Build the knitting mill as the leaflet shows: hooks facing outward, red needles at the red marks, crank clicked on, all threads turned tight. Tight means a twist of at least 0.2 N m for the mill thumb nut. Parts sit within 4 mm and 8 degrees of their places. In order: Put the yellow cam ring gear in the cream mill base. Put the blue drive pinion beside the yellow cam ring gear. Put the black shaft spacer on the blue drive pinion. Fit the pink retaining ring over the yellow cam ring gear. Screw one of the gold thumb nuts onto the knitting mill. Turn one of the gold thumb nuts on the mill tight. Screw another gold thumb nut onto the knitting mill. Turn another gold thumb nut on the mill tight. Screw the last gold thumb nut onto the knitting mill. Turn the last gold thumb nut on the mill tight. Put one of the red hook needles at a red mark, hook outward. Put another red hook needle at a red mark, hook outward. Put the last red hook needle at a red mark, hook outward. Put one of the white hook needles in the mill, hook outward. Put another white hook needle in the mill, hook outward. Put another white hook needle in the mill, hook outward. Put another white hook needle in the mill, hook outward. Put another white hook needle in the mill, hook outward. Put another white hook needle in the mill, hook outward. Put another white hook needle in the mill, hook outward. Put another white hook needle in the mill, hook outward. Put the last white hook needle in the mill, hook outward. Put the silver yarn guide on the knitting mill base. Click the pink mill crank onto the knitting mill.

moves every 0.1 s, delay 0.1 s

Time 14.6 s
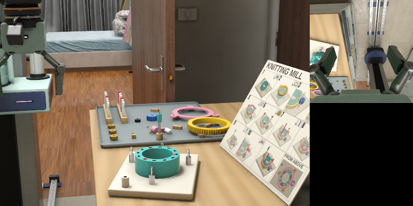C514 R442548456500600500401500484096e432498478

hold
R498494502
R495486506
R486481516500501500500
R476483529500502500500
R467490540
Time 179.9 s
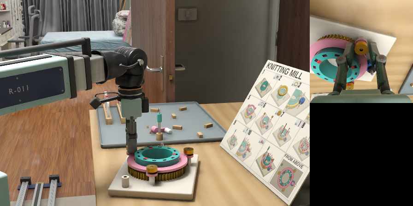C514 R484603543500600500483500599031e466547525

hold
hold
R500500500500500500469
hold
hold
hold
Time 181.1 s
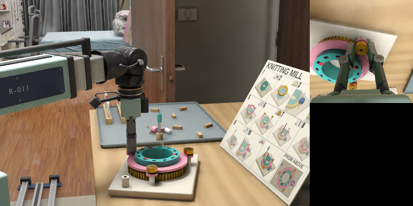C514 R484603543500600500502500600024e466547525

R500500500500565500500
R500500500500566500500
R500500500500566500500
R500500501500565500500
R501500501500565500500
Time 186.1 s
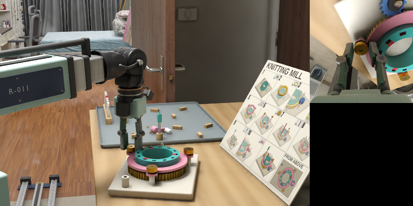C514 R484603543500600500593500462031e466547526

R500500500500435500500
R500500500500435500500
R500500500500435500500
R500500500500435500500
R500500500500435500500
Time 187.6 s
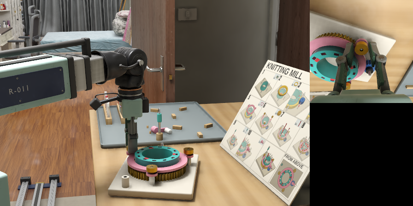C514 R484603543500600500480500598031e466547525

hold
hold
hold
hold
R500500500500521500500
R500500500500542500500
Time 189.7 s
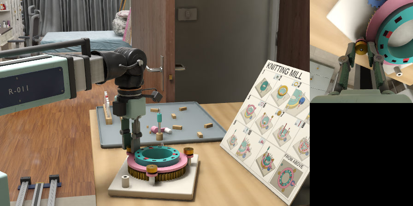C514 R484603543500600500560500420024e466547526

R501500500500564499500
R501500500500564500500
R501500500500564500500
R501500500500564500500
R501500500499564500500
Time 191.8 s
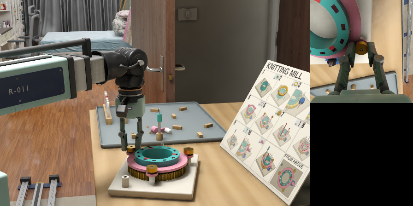C514 R484603543499600500401499514024e466547526

hold
hold
hold
R499493500
R499481501
R499473509500497500489
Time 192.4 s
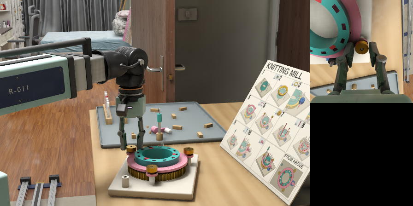C514 R484602543499600500401500515031e466547526

R498473521500491500500
R496479535499485500500
R494487545499480500500
R494493552500477500500
R494496555500476500500
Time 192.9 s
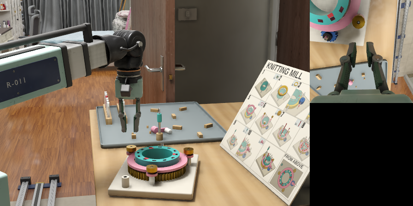C514 R482593555500600499400500496020e466539535

R494497556501476500500
R493497557500476500500
R493498557501476501500
R493498557500476501500
R493498557501476500500
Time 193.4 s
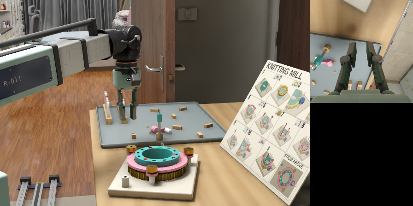C514 R480591580500600499408500461020e465537558

R493497557501475500500
R494497557501475500500
R494497557500476500500
R494498557500476500500
R493498556500476500500
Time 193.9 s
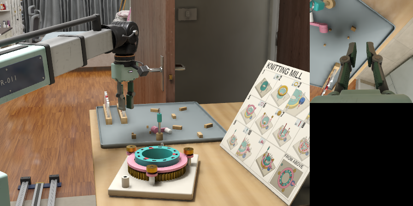C514 R477590605500600499429500430020e464536581

R493498556500476501500
R493497557500476501500
R493497557501476500500
R494497557501476500500
R493498557501476500500
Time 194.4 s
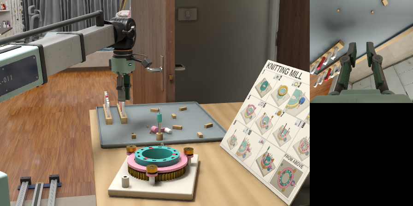C514 R474589629500600499458499409020e463535605

R494498557500475500500
R493498557500475500500
R493498557500476500500
R494499553501476500500
R495502548501476500500
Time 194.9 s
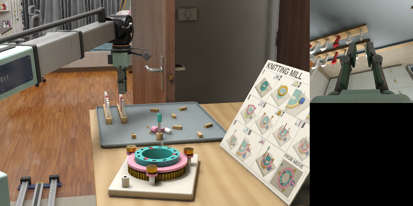C514 R471588654500600499494499400020e461534629

R496509539500481500500
R497519528500488500500
R497521518
R498514508
hold
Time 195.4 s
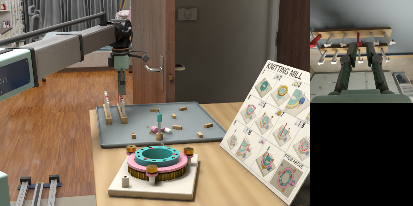C514 R469594668500600499516499401020e460538645

hold
hold
R501507501
R501513501
R501516501
R500514500
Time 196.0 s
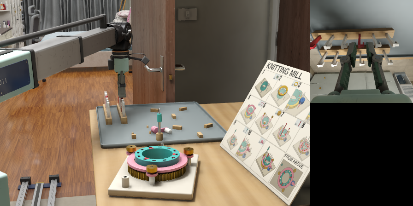C514 R469596669500600500516500401020e460541645

R500510499
R500507500
R500504500
hold
R500500500500500500480
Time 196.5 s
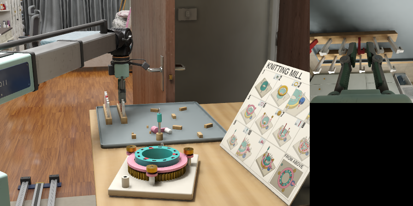C514 R469601669500600500516500401020e460545645

R500500500
hold
hold
hold
hold
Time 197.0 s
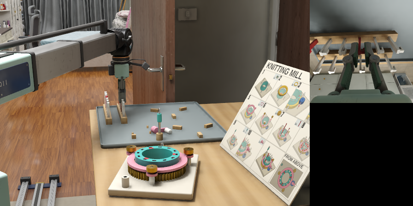C514 R469601669500600500516500401012e460545645

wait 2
R500489500
R500476500
R500463499
R500456497
R504454487
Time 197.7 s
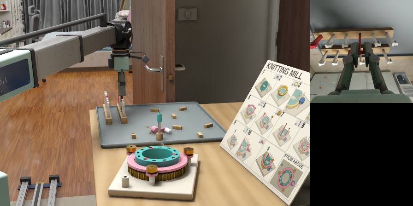C514 R469592668500600500516500401011e460539645

R508454475500498500500
R513463459500491500500
R516474448500485500500
R519487440500482500500
R520493437500482500500
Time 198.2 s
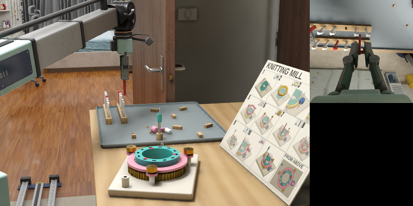C514 R474576654501600500527500404011e463524633

R520497435499482500500
R520499435499483500500
R521499435499483500500
R521499436500484500500
R521499436500484500500
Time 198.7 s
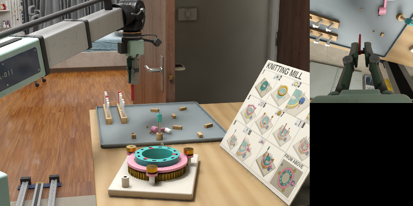C514 R483575626500600500551500414011e470522607

R520499435500484500500
R520499435500483500500
R520499435499483500500
R520499435499484499500
R520499436499484499500
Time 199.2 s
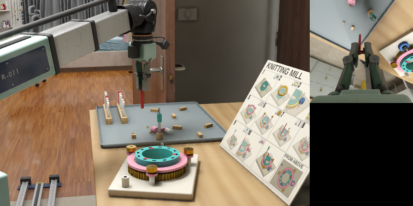C514 R492574597500600500571500430011e477522580

R520499435500484499500
R521499435500483500500
R521499435500483500500
R520499436499484500500
R520499436499484499500
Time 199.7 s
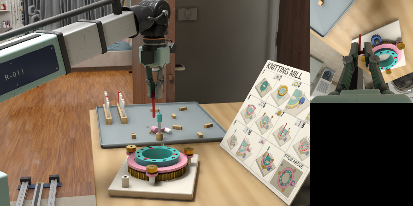C514 R501574569500600501586500449011e483522554

R520499435499484499500
R520499435500483500500
R520500435500483500500
R520504438499483500500
R518510443499484499500
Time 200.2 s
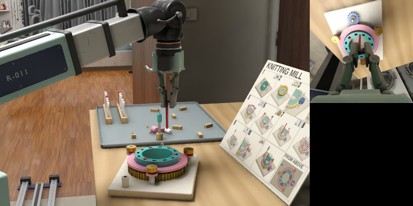C514 R510574541500600501596500472011e489522528

R513519458499489499500
R508525475
R504520489
hold
R500503499500500500500
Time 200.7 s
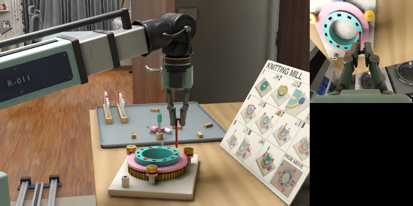C514 R515581527501600501599499484011e493529514

hold
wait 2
R500501500
R500503500
R500505500500500501500
R500506500
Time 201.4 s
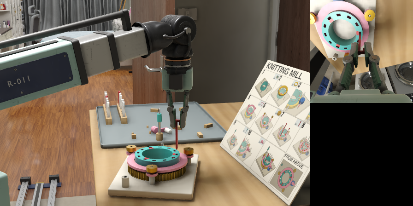C514 R514582527501600501599499484011e493530514

R501506501
R501505501
R501505501
R500506500
R500507500
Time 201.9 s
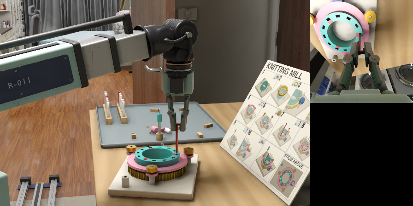C514 R515585527500600501599500484011e494532514

R500507500
R500507500
R500507500
R500507500
R500507500
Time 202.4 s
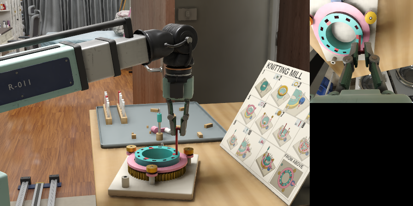C514 R515588527500600501599500484011e493534514

R500507500
R500507500
R500507500
R500507500
R500507500
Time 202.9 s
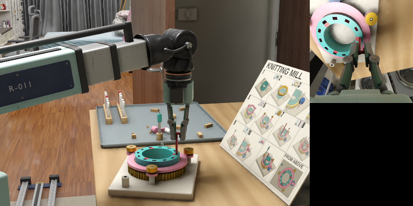C514 R515591527500600501599500484011e493537514

R500507500
R500506500
R500506500
R500506500
R500507500
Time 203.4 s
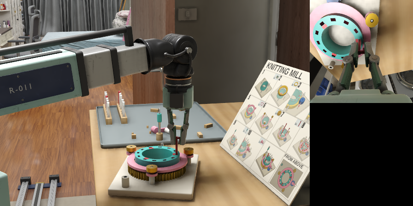C514 R515594527500600501599500484011e493539514

R500506500500500500510
R500504500500500500509
hold
hold
hold
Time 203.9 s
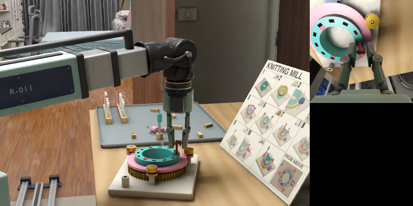C514 R515596527500600501599500484021e493541514

hold
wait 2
R500488500
R499476502
R495469512500496500500
R490471526500491500500
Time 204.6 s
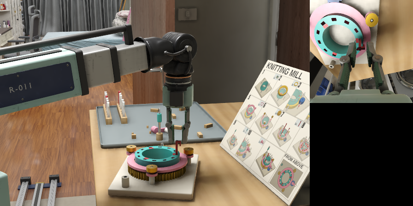C514 R514591528500600501599500485021e493538514

R484480542500485500500
R479490553500481500500
R476497559500478500500
R475501562501477500500
R474501563501477500500
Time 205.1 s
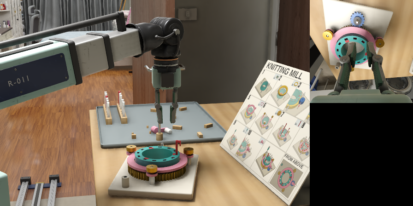C514 R506584547500600500600500510021e488532529

R474502563501477500500
R474501563500477500500
R475501563500477501500
R475501563500477501500
R475502563501477500500
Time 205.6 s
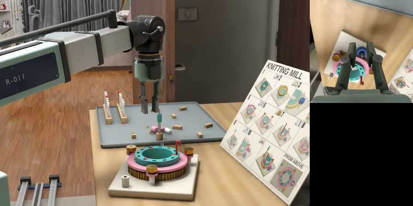C514 R495585575500600500590500543021e480532553

R474502563501477500500
R474501562501477500500
R474501563500477500500
R475501563500477500500
R475501563500477500500
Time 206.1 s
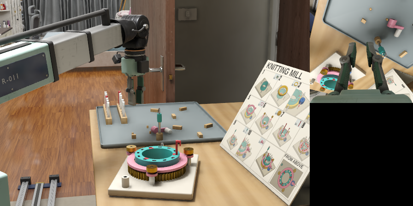C514 R484586602500600500570500572021e472532578

R475501563501477500500
R474502563501477500500
R474502563501477500500
R474502563500477500500
R475501562500478500500
